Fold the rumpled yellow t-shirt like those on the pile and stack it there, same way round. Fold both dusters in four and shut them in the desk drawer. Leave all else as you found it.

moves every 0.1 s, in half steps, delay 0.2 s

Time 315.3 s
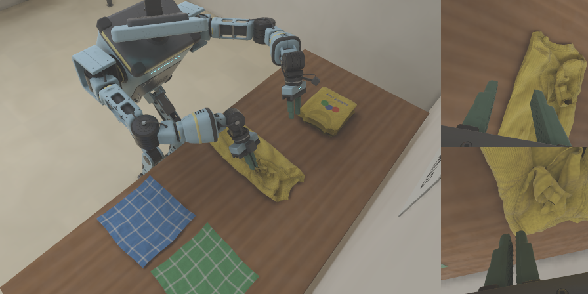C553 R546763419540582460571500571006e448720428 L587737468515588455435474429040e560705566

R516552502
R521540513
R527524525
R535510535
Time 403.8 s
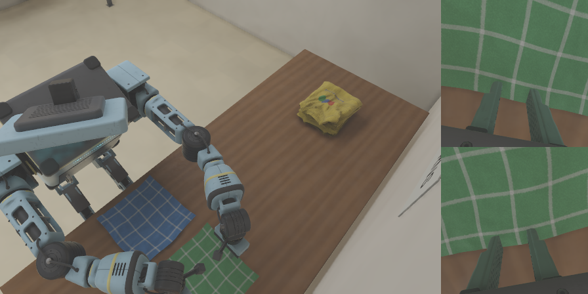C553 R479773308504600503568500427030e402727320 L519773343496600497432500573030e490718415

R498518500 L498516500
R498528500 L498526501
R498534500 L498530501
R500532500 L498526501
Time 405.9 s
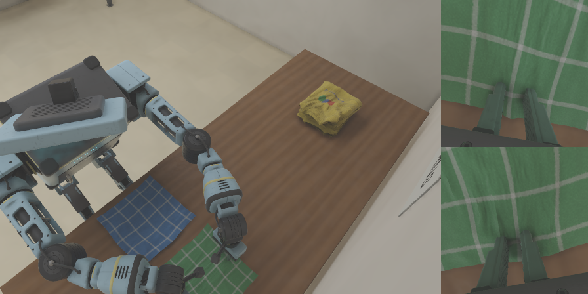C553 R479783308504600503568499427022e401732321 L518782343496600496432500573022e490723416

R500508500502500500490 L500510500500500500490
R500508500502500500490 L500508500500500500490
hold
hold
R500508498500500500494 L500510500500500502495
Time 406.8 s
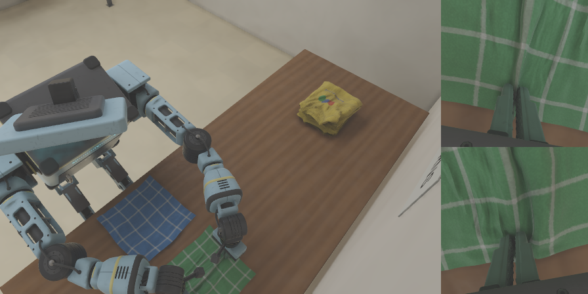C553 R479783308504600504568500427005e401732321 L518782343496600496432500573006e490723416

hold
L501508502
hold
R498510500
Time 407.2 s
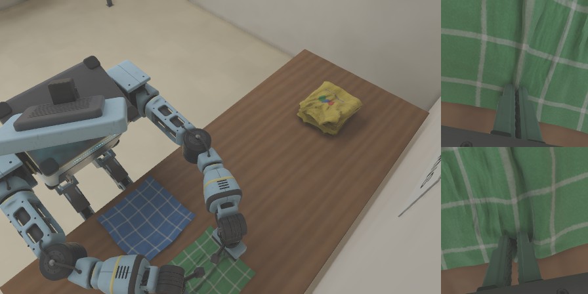C553 R479783308504600503569500427008e402732321 L518782343496600496432501573002e491723416

hold
R499508498 L501510502
hold
hold
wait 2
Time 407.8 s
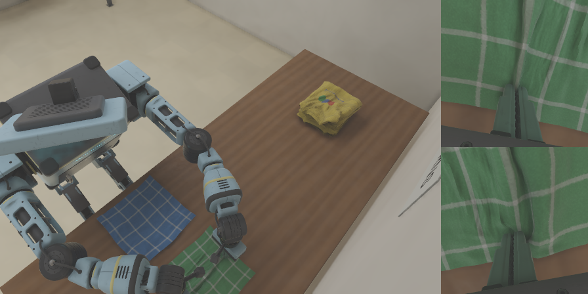C553 R479783308504600503569500427002e402732321 L518782343496600496432501574002e491723416

hold
R499498498 L501500502
R496488499 L501488502502498500500
R496470499500502500500 L501470502502498500500
R496458499 L500456502
R496454501 L499452504
R498454501 L499456504502500500500
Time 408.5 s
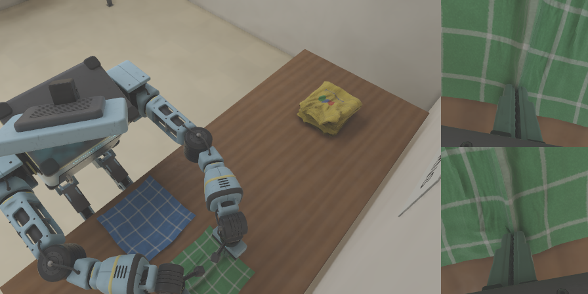C553 R479776308504600504568500427002e401730320 L518775343496600496432500573002e491720417

R496454501 L499456504
R496456501 L497456503
R495456503 L497454505
R495454505 L497454505
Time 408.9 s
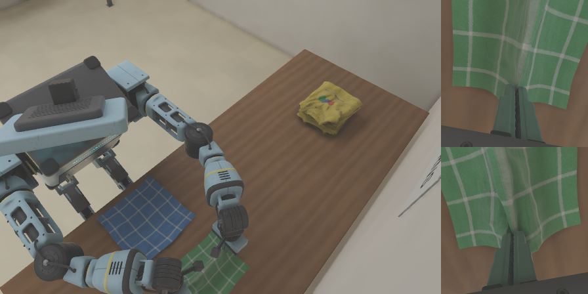C553 R478767309504600504568500427002e401726319 L517766344496600497432499573002e492715417

R493454504 L497454505
R493456504 L494456507
R490460506 L492458508
R489460510500500502500e495476495 L491460512
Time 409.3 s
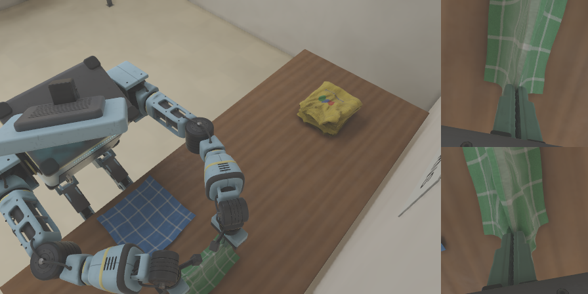C553 R477757310504600504568500427002e401721318 L516756345496600497432499573002e493709419

R485464513e492480492 L484464517502498500500
R482468516500496502500e486482488 L481468520500494500500
R479474518500494500500e481482483 L476474523500494500500
R477474519500494500500e478474480 L475474527502494500500
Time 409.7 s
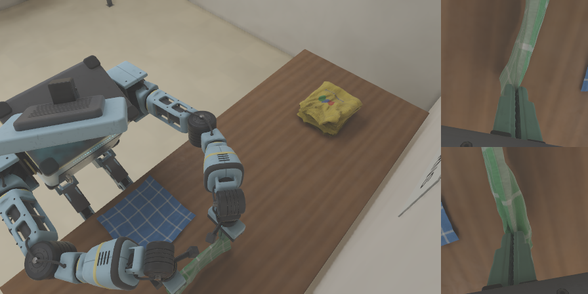C553 R474749313504600503569500427002e399717316 L512748348496600497430499572002e496706423

R476474521500494500500e478472482 L473474528
R476476521e481474485 L473476528500496500500
R482480516500496502500e486478490 L478482523500494500500
R487490511e491482494 L484488517
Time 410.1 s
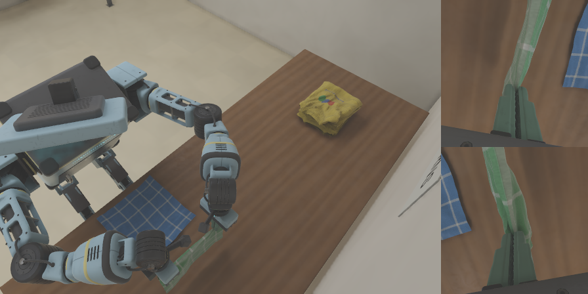C553 R469743317504600503571499430002e394712312 L507742353496600496428500569002e501703430

R493494504
R496498501502500500500
hold
hold
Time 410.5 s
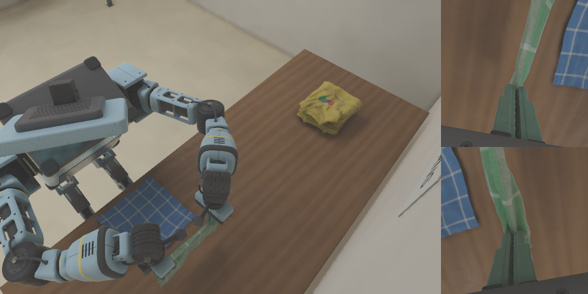C553 R467741319503600504572500431002e392709311 L504741355496600497427499568002e502703432

R500502500
hold
hold
hold
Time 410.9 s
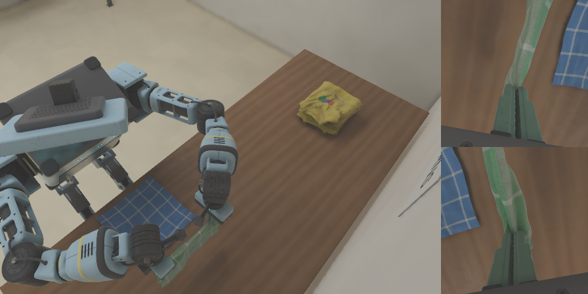C553 R467741319503600504572500431002e392710311 L504740355496600497427499568002e502703432

hold
hold
hold
hold
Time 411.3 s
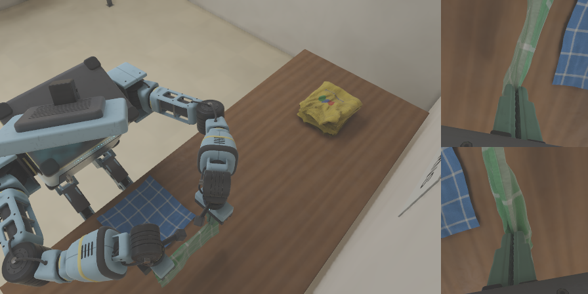C553 R467741319503600504572500431002e392710311 L504741355496600497427499568002e502703432

hold
hold
hold
hold
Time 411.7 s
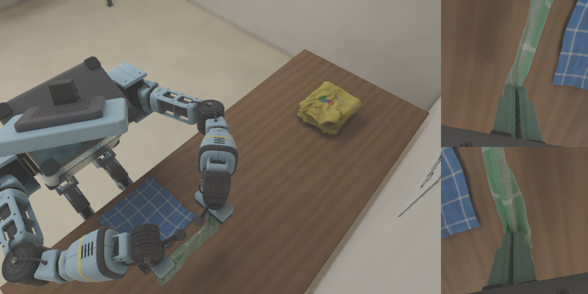C553 R467741319503600504572500431002e392710311 L504741355496600497427499568002e502703432

R500502500
hold
hold
hold
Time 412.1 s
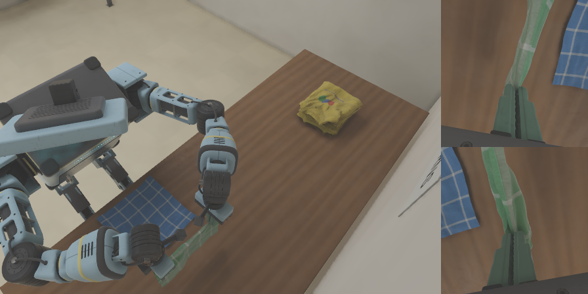C553 R467741319503600504572500431002e392710311 L504741355496600497427499568002e502703432

hold
B499501502
B496503511
B492505524
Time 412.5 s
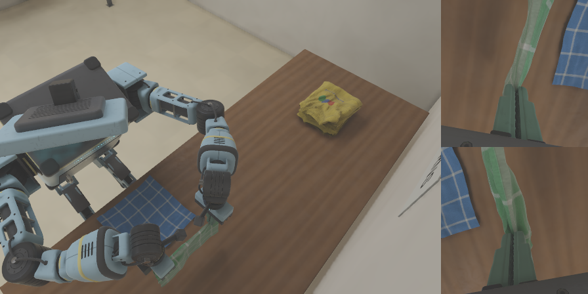C553 R468742319503600504572500431002e392710311 L505741356496600497427499568002e502703433

B487508539
B482511551
B479514560
L499500504 B477515567
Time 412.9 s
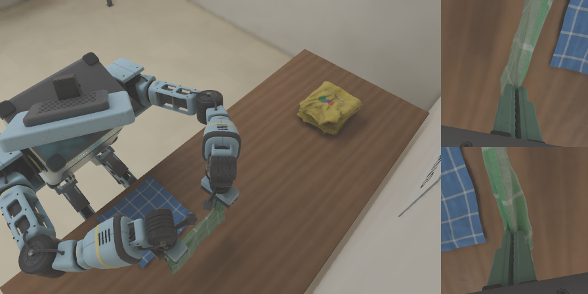C553 R479742336503600505580501439002e405710320 L511741376496600496420499560002e500703453

B475515571
B475515572
B476514570
B478513564
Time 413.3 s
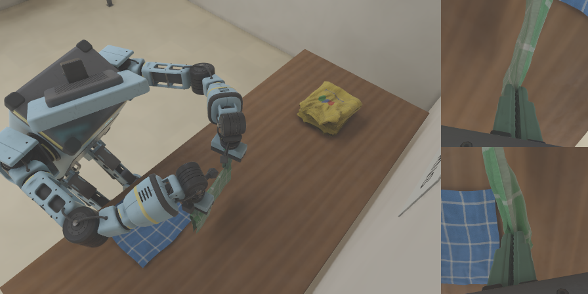C553 R494742373501600505591501458002e425710342 L517741420497600495409499541002e491703492

B480512556
B484510545
B489507533
B494504519
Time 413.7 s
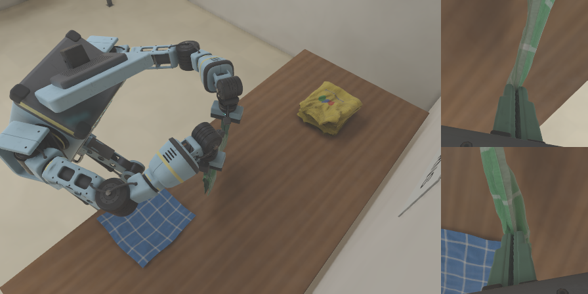C553 R501742405501600505597501474002e438710362 L515741455498600495403499525002e476703521

hold
hold
hold
hold
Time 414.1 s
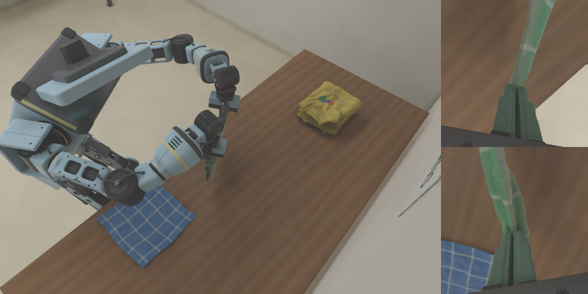C553 R501742411501600505597501477002e440710366 L514741461498600495402499521002e473703526

hold
R500500500 L500500500
hold
R505502497 L502502499
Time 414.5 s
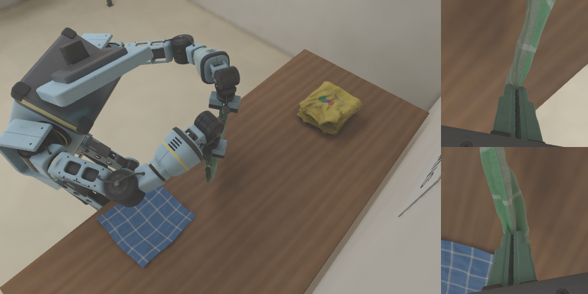C553 R501742411501600505597501477002e440710366 L514741461498600495402499521002e473703526

R514504495500496498500 L505504497500496500500
R524508494500492498500 L510508494500492498500
R533512490499490498500 L514512491499490496500
R538512489499490496500 L517514490499490496500
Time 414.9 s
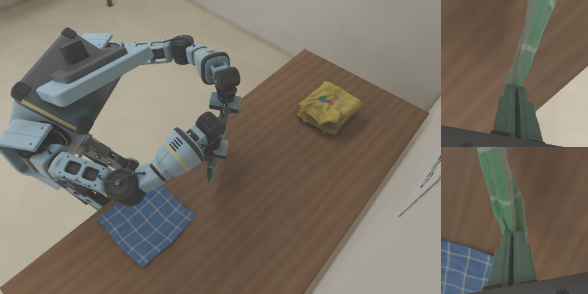C553 R505743410501600506598500481002e441710368 L516742460499600495402500518002e473704525

R538512489499490496500 L519514490501490496500
R538512487499490496500 L517514488501490496500
R540512489499488496500 L517514488499490496500
R540512489499488496500 L517512490499488498500
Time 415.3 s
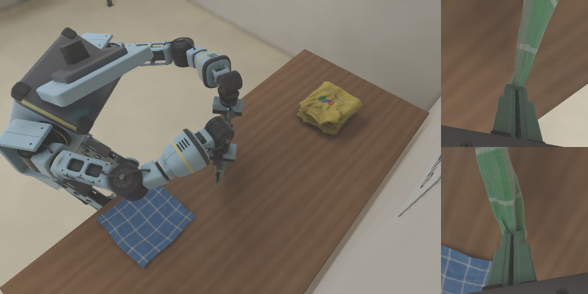C553 R513746407503600505599498488002e443710373 L519745458502600495401503511002e473705522

R539512491499490496500 L517512490499488498500
R540514489499490496500 L517514488499490496500
R540514489499488496500 L517514490501490496500
R535510490499490498500 L514512491501490496500
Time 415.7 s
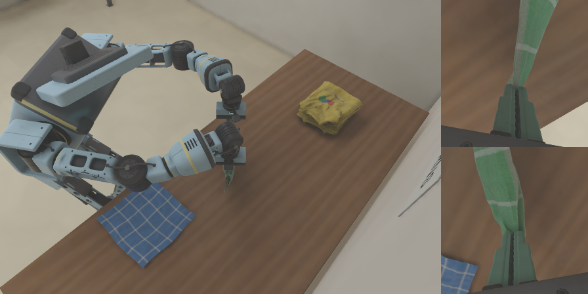C553 R521748405505600505600495496002e446709381 L523748456505600494400505503002e473706518

R527508492499494498500 L512508493499492496500
R515504496499496498500
R505502497 L500502498
hold
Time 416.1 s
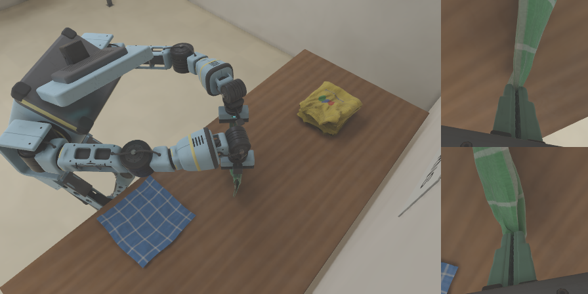C553 R527750403507600505600493502002e448707393 L526749454507600495400507497002e473707516

L500500500
hold
hold
hold
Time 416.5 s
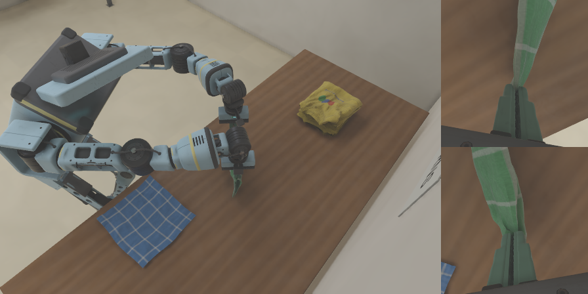C553 R527750403507600505600493502002e448707392 L526750454507600495400507497002e473707516

hold
hold
hold
hold
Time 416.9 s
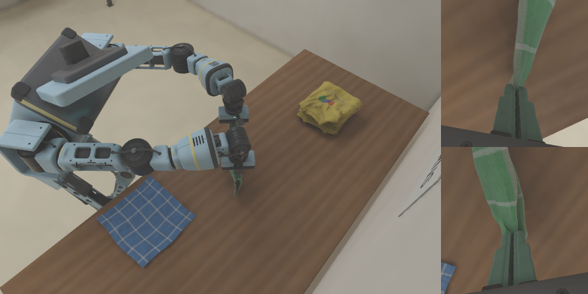C553 R527750403507600505600493502002e448707392 L526750454507600495400507497002e473707516

R496504499500500498500 L494504501
R488508499 L488510499
R480514497500500498500 L482516500500498498500
R476518498501500496500 L475518500501498496500
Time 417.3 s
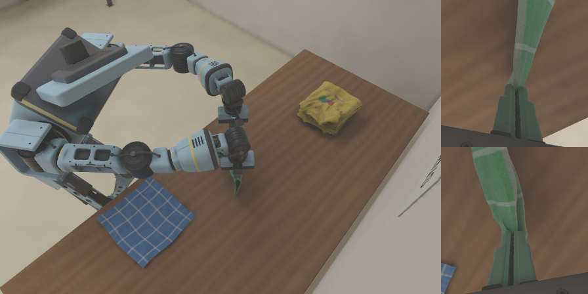C553 R526751403508600505600492502002e447709386 L524751454508600495400507497002e474707517

R473520500501500494500 L473520500499500496500
R473520500e481518444 L473520500499500496500
R473520500501500496500 L473520500501500494500
R473520500499500494500 L473520500501500494500
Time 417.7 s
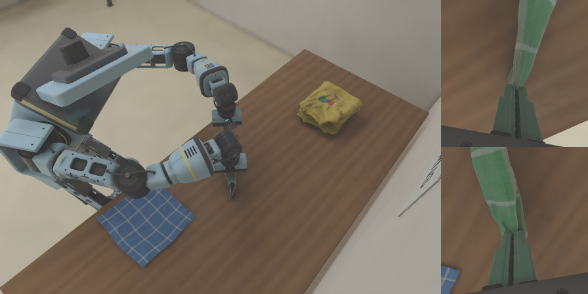C553 R520756403511599505599489502002e443714373 L519755454511599495401511497002e474710523

R473520500499500494500 L474518498499500494500
R473522500501500494500 L473520500499498496500
R473520500501500494500 L473522500501498496500
R473520500499500494500 L473522500501500494500
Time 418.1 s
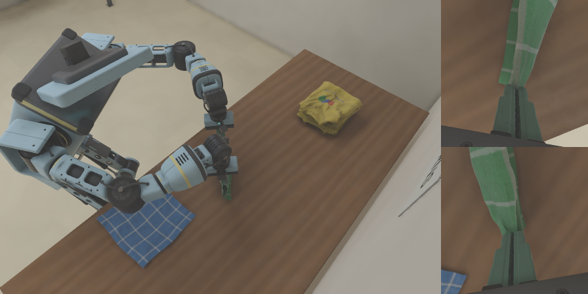C553 R514760403516599505599484501002e439719363 L513759454516599495401516496002e474712527

R475520500499500494500 L475520500499500494500
R476522498501500494500 L475520500499500494500
R474522498501500494500 L474520498499500494500
R474520498499500494500 L474522498501500494500
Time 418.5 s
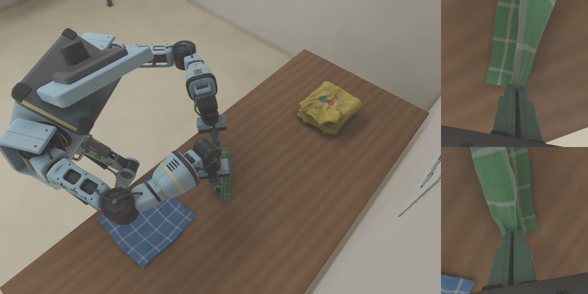C553 R509765403521598506598479501002e435723356 L507764454520598495402520496002e474714530

R475520500499500494500 L475522500501498494500
R475520500501500494500 L475520500499498494500
R476522498501500494500 L473520500499500494500
R474520498499500494500 L473520500501500494500
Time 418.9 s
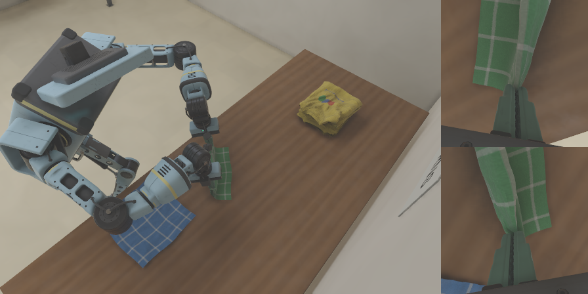C553 R503769403525597506597475501002e430726350 L502769453525597495403525496002e474716532

R473520500499500494500 L473520500501500494500
R475520500499500494500 L473520500499500494500
R476520498499500494500 L473522500499500494500e499502504
R473520500501500494500 L473520500499500494500
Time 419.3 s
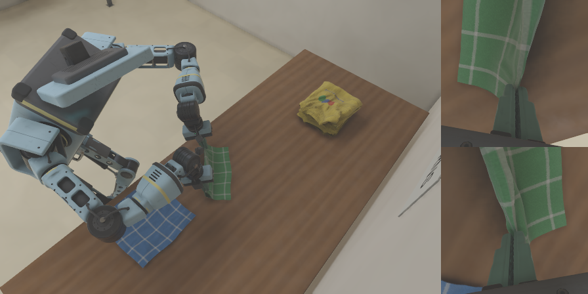C553 R497774402530595506595470501002e426729346 L496773453530595496405530496002e474718532

R473520500501500494500 L474518498501500494500
R472520497499500494500 L471520499501500494500
R471516499499500494500 L471516499499500494500
R471516499 L471514499
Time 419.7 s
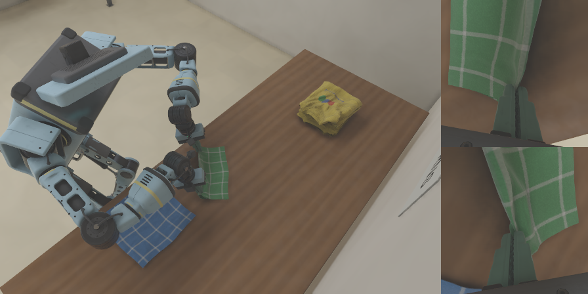C553 R491778402535593506594465501002e421732342 L489778453535594496406535496002e474719532

R478514499500500498500 L477512501501500496500
R486508499500500498500 L484510500
R492504500
L498502500
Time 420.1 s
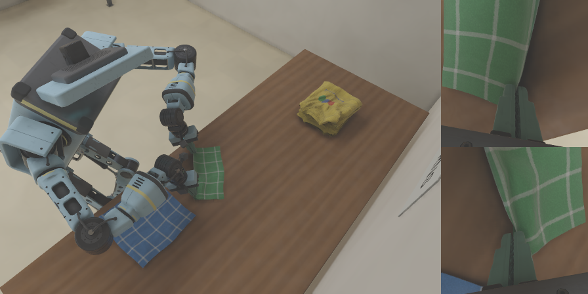C553 R486781402537593506593463501002e418734339 L485780453537593496407537496002e474720531

L500500500
hold
R500500500500500498500
Re499494498
hold
